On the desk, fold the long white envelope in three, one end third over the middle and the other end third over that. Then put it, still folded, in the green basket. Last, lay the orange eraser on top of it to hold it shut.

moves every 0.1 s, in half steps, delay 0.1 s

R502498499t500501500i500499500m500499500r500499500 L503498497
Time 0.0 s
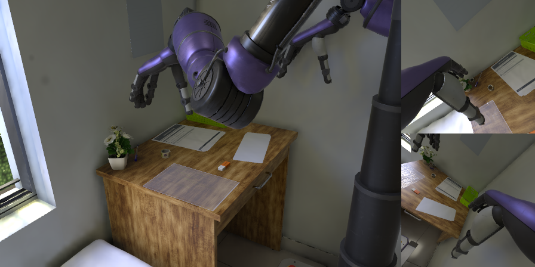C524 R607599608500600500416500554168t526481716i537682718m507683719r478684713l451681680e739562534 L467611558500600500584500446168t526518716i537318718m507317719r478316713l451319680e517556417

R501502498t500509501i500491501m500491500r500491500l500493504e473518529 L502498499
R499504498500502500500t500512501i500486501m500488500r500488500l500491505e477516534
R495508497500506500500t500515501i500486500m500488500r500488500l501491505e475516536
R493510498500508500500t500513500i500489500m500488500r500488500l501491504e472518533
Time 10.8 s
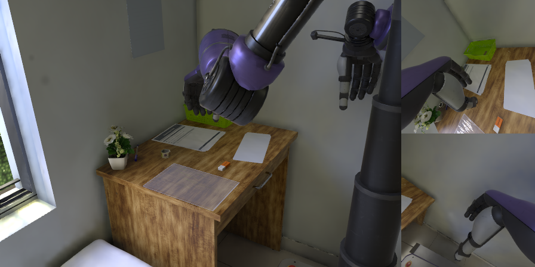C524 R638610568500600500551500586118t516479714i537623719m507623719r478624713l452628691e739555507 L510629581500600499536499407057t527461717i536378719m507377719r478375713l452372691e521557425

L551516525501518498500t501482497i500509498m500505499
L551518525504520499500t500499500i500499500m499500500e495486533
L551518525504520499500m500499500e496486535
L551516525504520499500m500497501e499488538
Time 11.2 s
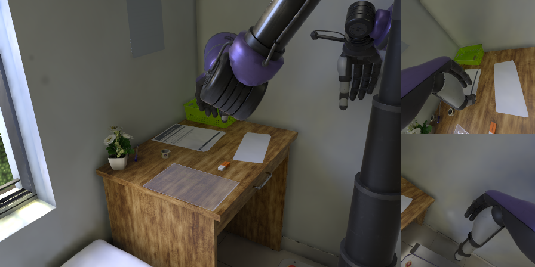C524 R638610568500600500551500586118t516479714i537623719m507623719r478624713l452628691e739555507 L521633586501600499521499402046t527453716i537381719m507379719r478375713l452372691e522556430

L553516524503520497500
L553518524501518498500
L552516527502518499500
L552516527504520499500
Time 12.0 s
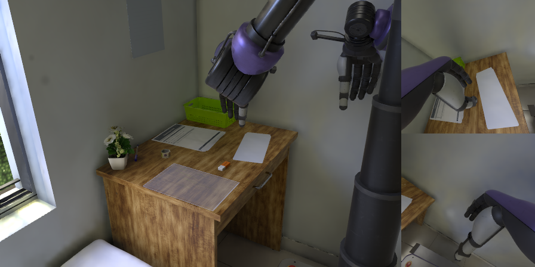C524 R638610568500600500551500586118t516479714i537623719m507623719r478624713l452628691e739555507 L544642598501600499490499400055t526459717i537377719m507377719r478375713l452372691e525553445

L548516523503518497500e483460557
L544512521501514498500e479454556
L536510517502512499500e484458551
L531506514503512497500e492466544
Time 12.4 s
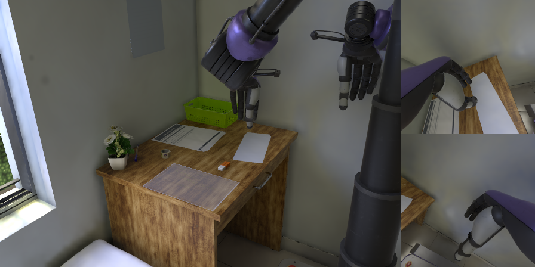C524 R638610568500600500551500586118t516479714i537623719m507623719r478624713l452628691e739555507 L553646604501600498477499403055t526459717i537377719m507377719r478375713l452372691e523546455

L523504508503508497500e496474537
L516502506503506497500e498478530
L511500503e497482526
hold
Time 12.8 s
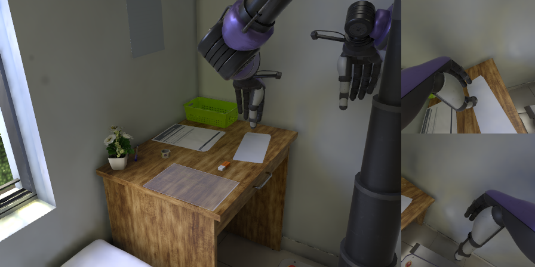C524 R638610568500600500551500586118t516479714i537623719m507623719r478624713l452628691e739555507 L558648606502600499470500405055t526459717i537377719m507377719r478375713l452372691e521541461

L503498497500500500500
hold
hold
hold
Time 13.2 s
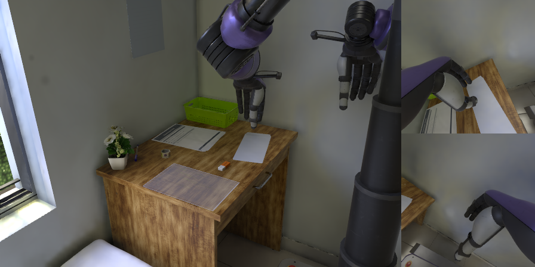C524 R638610568500600500552500586118t516479714i537623719m507623719r478624713l452628691e739555507 L558648606502600499470500405055t526459717i537377719m507377719r478375713l452372691e521540462

hold
L503496495
L504496493
hold
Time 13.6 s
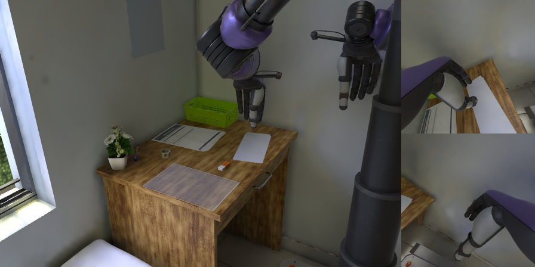C524 R638610568500600500551500586118t516479714i537623719m507623719r478624713l452628691e739555507 L558648606502600500470500405055t526459717i537377719m507377719r478375713l452372691e520540461

hold
hold
Lt496525500
Lt495528502
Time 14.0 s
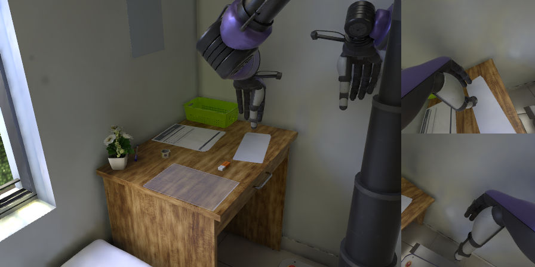C524 R638610568500600500552500586118t516479714i537623719m507623719r478624713l452628691e739555507 L558648606502600500470500405056t526459717i537377719m507377719r478375713l452372691e520540461

Lt495522502
Lt497513502
Lt497513501
Lt497516499
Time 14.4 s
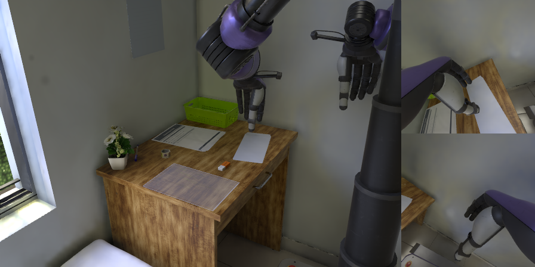C524 R638610568500600500552500586118t516479714i537623719m507623719r478624713l452628691e739555507 L558648606502600499470500405086t521489720i537377719m507377719r478375713l452372691e520540461

Lt497519497
Lt497520496
Lt498517496
Lt498512497
